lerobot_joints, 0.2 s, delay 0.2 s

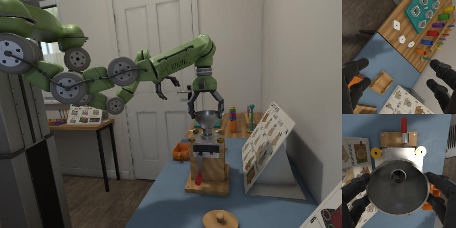R joints -17 50 40 18 127 139 -21, 658 -24 276, 1 0 -100, -97 26 -1, 85, tips 19 -52 148, 18 48 147, -18 49 147, -18 -52 147. L joints 29 -4 57 94 124 144 -57, 513 432 327, 52 27 -81, 72 38 59, 98, tips 19 57 147, 18 -57 147, -18 -57 147, -18 57 147. Torso joints 751. Base. Camera 544 -840 466, -3 98 -21, 100 1 -8
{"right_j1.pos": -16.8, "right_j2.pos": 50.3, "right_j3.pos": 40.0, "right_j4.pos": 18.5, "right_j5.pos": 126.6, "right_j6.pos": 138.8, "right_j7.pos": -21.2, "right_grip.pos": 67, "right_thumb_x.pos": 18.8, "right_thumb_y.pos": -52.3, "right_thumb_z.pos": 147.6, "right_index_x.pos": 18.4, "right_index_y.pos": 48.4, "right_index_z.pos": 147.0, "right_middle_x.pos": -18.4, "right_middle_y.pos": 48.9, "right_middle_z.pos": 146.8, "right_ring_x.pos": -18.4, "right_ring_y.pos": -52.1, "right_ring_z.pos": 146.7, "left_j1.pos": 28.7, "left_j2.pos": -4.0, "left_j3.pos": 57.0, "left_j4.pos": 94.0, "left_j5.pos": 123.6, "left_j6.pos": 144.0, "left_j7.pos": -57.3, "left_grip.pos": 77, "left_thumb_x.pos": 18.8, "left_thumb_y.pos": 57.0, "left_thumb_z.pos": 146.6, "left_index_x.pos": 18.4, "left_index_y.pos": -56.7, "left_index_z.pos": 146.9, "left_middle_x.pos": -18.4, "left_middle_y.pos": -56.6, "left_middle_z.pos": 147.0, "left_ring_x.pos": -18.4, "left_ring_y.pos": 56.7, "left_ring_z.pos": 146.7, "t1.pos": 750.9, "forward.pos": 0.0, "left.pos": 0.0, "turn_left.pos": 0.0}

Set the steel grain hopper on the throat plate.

{"right_j1.pos": -16.8, "right_j2.pos": 48.3, "right_j3.pos": 39.1, "right_j4.pos": 20.5, "right_j5.pos": 127.8, "right_j6.pos": 137.1, "right_j7.pos": -20.1, "right_grip.pos": 55, "right_thumb_x.pos": 18.5, "right_thumb_y.pos": -39.0, "right_thumb_z.pos": 148.0, "right_index_x.pos": 18.4, "right_index_y.pos": 23.5, "right_index_z.pos": 144.8, "right_middle_x.pos": -18.4, "right_middle_y.pos": 23.3, "right_middle_z.pos": 144.6, "right_ring_x.pos": -18.4, "right_ring_y.pos": -23.2, "right_ring_z.pos": 144.7, "left_j1.pos": 28.7, "left_j2.pos": -4.0, "left_j3.pos": 57.0, "left_j4.pos": 94.0, "left_j5.pos": 123.7, "left_j6.pos": 144.0, "left_j7.pos": -57.3, "left_grip.pos": 78, "left_thumb_x.pos": 18.8, "left_thumb_y.pos": 57.1, "left_thumb_z.pos": 146.5, "left_index_x.pos": 18.4, "left_index_y.pos": -57.1, "left_index_z.pos": 146.9, "left_middle_x.pos": -18.4, "left_middle_y.pos": -56.9, "left_middle_z.pos": 147.0, "left_ring_x.pos": -18.4, "left_ring_y.pos": 57.0, "left_ring_z.pos": 146.7, "t1.pos": 750.9, "forward.pos": 0.1, "left.pos": 0.2, "turn_left.pos": 0.0}
